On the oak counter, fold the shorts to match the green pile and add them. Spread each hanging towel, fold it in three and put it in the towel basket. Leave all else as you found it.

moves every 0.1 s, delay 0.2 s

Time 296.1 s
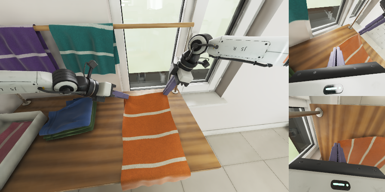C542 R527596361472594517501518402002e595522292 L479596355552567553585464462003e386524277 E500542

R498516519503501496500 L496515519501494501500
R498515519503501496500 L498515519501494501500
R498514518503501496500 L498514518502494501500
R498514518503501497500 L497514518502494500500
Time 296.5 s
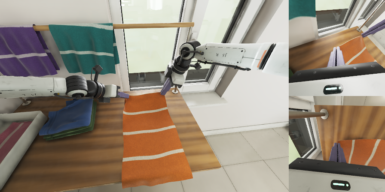C542 R526603368477595521501522402002e588526296 L477603362547567558589466469003e390530282 E500542

R498513517503501497500 L497513517501495500500e507511507
R498512516503501497500 L498512516501495500500e508509507
R498511514503501497500 L498511514501496501500
R498509512502500497500 L498509511501497501500
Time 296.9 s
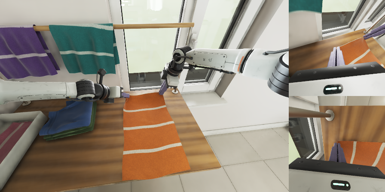C542 R525609376482595524501525403002e580530299 L476609370542566562591466475003e393536285 E500542

R499505508501500498500 L499505508501497500500
R500504505501501499500 L499504505
hold
hold
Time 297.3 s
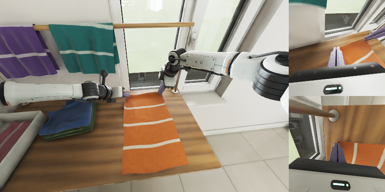C542 R525611380485595526501527404002e575532300 L476611374539565565592467478003e395539287 E500542

L500500500
hold
R500500500500500500510 L500500500500500500510
R500500501501500500508 L498500500500499501500
R499500503502500500518 L497500501501499501521
R499499504503500499500e499496500 L495499501501499502500
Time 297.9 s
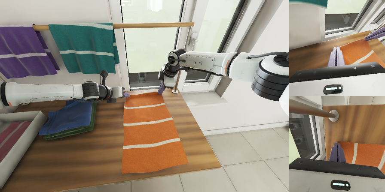C542 R525612380485595527501528404007e575532300 L475611374538566565592467479003e395539287 E500542

R499499505503500499511e499495499 L493498501501499503510
R499498507505500500500e502496499 L493497500501498503500
R500499508507501500500 L492499500501498503500
R500497508507501500500 L491498500501499503500
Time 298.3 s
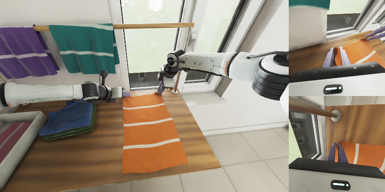C542 R525612382486594531501532405021e575531300 L473611374535566567593471480025e395539286 E500542

R500496507507500500503 L490497500500499504500
R499493506506500500500 L488495499499499505500
R499490504505500501500 L489493499499500506503
R500490503504500501500 L490492499499501506500
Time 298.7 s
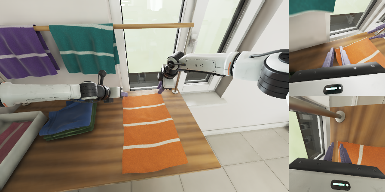C542 R524610386486590542501543410024e577529299 L468610374529568568596477481025e393537285 E500542

R501492502503501500500 L494493499499502505500e502485500
R500495501 L496497499499501503500e501491500
R499498500 Le502497501
L499500500
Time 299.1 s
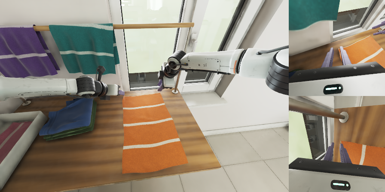C542 R524606387486587546500547412024e579526299 L465607374526570566597484480028e394531285 E500542

hold
hold
hold
hold
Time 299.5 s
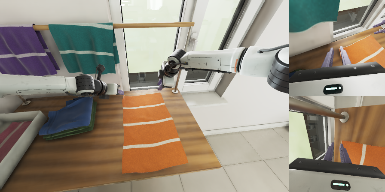C542 R524606387486587546500547412024e579526299 L465606374525571566597484480028e394531285 E500542

R501498498499499500504 L501497498499502501500
R501494494498499500506 L502494496499504503503
R502490490497500501500 L504489493498506505500
R503488486495500501508 L505487489497508507505
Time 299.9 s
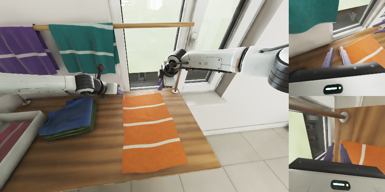C542 R524604385485588545500545411030e580526298 L466605372526572564596487476028e394529285 E500542

R504486483494500501500 L506485487497511509500
R504486480494499501500 L507485485496512509506
R505487479494499501500 L506486484496512509500
R505491478494499501500e511489494 L506489483496512509500
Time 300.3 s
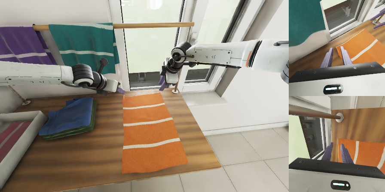C542 R526598378484591538500539408032e585522296 L468599367526578557593496463034e395521284 E500542

R504493478495499500500 L505493481496511509500
R505495476495499499503 L505495480496511509500
R505496474495499499500 L506496477495512509500
R505496472495499499500 L506496475495513510500
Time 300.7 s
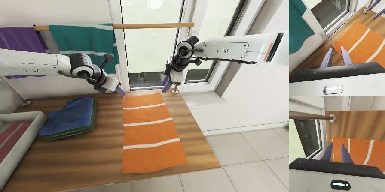C542 R528595368483594531502531405032e590518293 L470595359524584548585506447034e397516283 E500542

R505496469495498498500 L506496472495514510500e506488499
R504497467495498498500 L507496470495514510500e507487499
R505497466495498498500 L507497468495514510500e507489500
R505498466495498498500 L507498468495514509500e507491500
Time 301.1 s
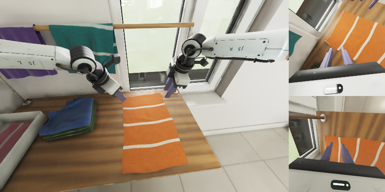C542 R530593354485596524504525403035e596514289 L473593347520591537570513430034e399511283 E500542

R504498466495499498500 L507498468495513508500
R504498466495499498500 L507499467495512508503
R504499466495498498500 L507499468495511507500
R504500467495499498500e509493491 L507500468495510505500
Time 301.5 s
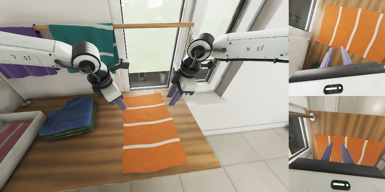C542 R532592339487598517507518402035e601511285 L476592332514595527552516416034e402507283 E500542

R504501467496499499500e508493491 L507501468495510504500
R503502467496499499500 L507503467495509503500
R503505465496499498500 L507505465495509503500
R503507464496499498500 L507507464495509503500
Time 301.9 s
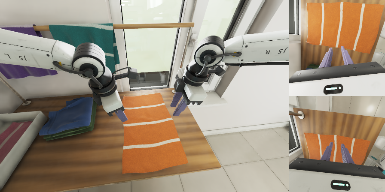C542 R534593322489599511509512401035e605509281 L480593315510598517536512408037e404505283 E500542

R503509463496499498500 L507509463496509503500e509496503
R502511463496499498500 L508511463496509503500e511496504
R502512465497499499500 L507512464495508502500e511499505
R502512467497499499500 L506512466495507502500
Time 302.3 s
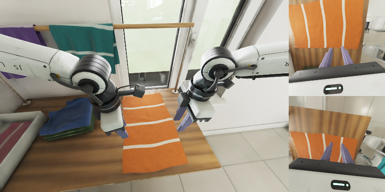C542 R535598306492600505511506401035e608508278 L483598299508599510522508403037e408503284 E500542

R502513470497499499500 L506513469496506502500
R501514473498500499500e499500501 L506514472497505501500
R501514478498500499500e497499502 L504514477497503501500
R501514483498499499500 L502514482498502501500
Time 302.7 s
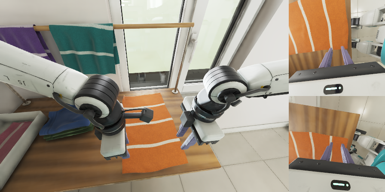C542 R536603294493600503512503401035e609509277 L486603287506600505514504401037e413504288 E500542

R501516487498500499500 L502516487
R501518490499500499500 L502518491499500500500
R501517493 L501517493
R501514495 L501514495499500500500
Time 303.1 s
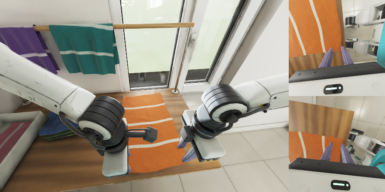C542 R537610288495600501512501401035e608511280 L486610281505600502513502401037e418507291 E500542

R501508497 L500507498
L500502500
hold
hold
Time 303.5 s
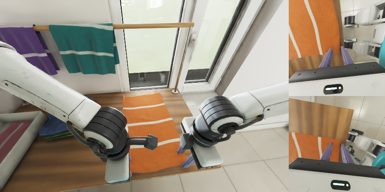C542 R537614286495600501512501401035e608513281 L487614279505600501513501401037e420509292 E500542

R499501500 L500502500
R499504500 L500504500
R500506500 L500506500
R500507499 L500507501
R500506499 L500506500
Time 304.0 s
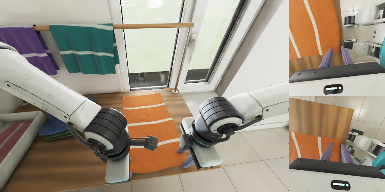C542 R537615286495600500513501401035e607514282 L487615279505600501513501401037e420510293 E500542

R500505499 L500504500
L500502500
L500502500
hold
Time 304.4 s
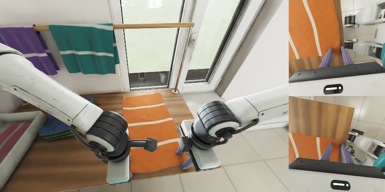C542 R537617286495600501512501401035e607515283 L487617280505600502513501401037e421511294 E500542

R500502500499500499497 L500502500500500500496
hold
L500502500499500500500
hold
hold
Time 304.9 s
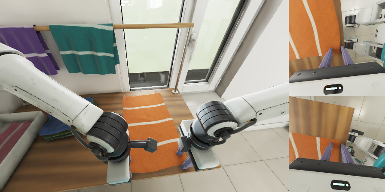C542 R537617286496600500512501401035e606515283 L487617280504600502513502401037e421511294 E500542

hold
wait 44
R500502499500500501496 L500502499499500500495
R500502500 L500502500
R500501500499500500492 L500502500500500500490
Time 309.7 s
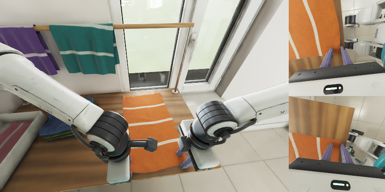C542 R537617286496600501512502401032e606515283 L487617280504600502513501401033e421511294 E500542

R500501501 L500502501500500500490
R500502501499500500496
R500502502 L500502501499500500497
R500502501500500500496 L499502502499500500494
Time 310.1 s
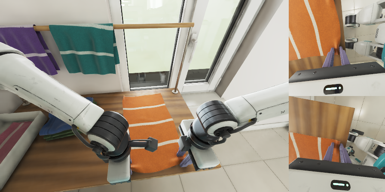C542 R537617287496600500512501401021e606515283 L487617280504600502512502401023e421511294 E500542

R500502502
R500502501499500500497 L500502501500500500497
R500502501 L500502502
R500502501500500500493 L499502502499500500493
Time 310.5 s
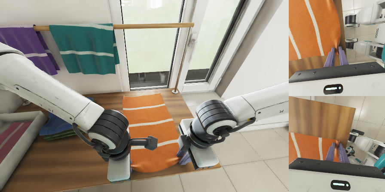C542 R537617287496600500512501401014e606515283 L487617281504600502512501401014e421511294 E500542

R500502502500500500493 L499502502499500499493
Le500498499
R500502502 L499502502500500500500
R500502503500500500495 L499502503
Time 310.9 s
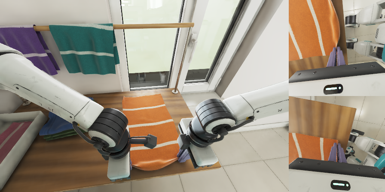C542 R537617288496600500512501401004e606515283 L487617281505600501512501401005e420511293 E500542

hold
hold
hold
R500498501 L499498500
R500493499 L499494500
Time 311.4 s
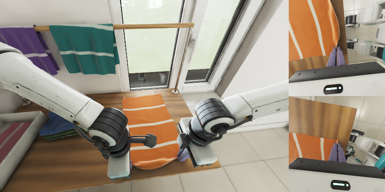C542 R537617288496600500512501401002e606515284 L486617282504600501512501401004e420510293 E500542

R500486497500500501500 L500487498501500500495
R500481496e505488490 L500482496
R501480496e504487490 L500479496
R501479496500500500500e505489490 L499479497500500499500
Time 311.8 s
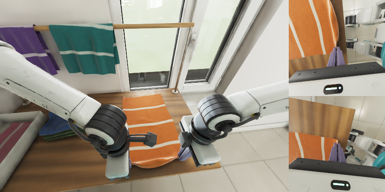C542 R537610287495600501512501401002e608511280 L486610281504600502512502401003e419507291 E500542

R500478496 L500479496
R500479495 L500478495
R500478495499500501500 L500478495499500500500
R501477496 L500478496498500499500
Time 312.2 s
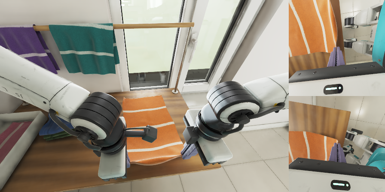C542 R537600285494600501512501401002e610507276 L486600279506600502512502401003e415502287 E500542

R501478497498500501500 L501478497
R500479498 L501479498
R500480499 L501480499
R500481499e501491492 L500481499e494491492
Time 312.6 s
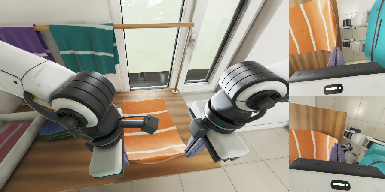C542 R537592284493600499512500401002e613505271 L486592278507600501512500401003e411499284 E500542

R500482500e501491492 L499482500e494492492
R500483500 L500483500e495494494
R500487500 L500487500e497496496
R500492500 L500492500500500500500e498498497
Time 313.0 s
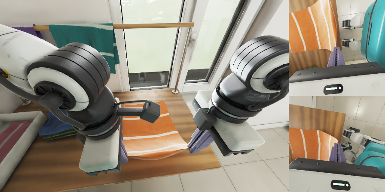C542 R537583284493600499512500401002e614501268 L486583277507600501512500401003e409496280 E500542

R500496500 L500496500e498499498
Le499499500
hold
hold
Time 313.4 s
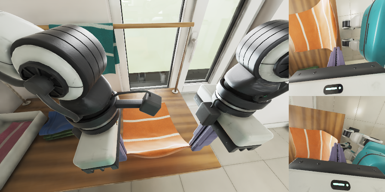C542 R537581284493600499512500401002e614501267 L486581277507600501512500401003e409495279 E500542

L500501500
hold
R500502501 L500502501499500500500
R500506503499500500500 L499506503498500500500
R499510506497500500500 L498510506497500499500
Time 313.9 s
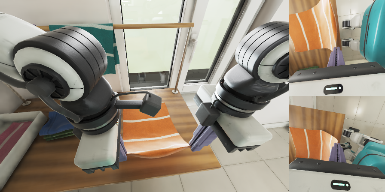C542 R537581284493600499512500401002e614501268 L486582278507600501512500401003e409496280 E500542

R498512508496499499500 L497512508497500499500
R498513510496499499500 L497512510496500499500
R499511512495500500500 L497511511495500500500
R499510514494500500500 L498510513494500500500
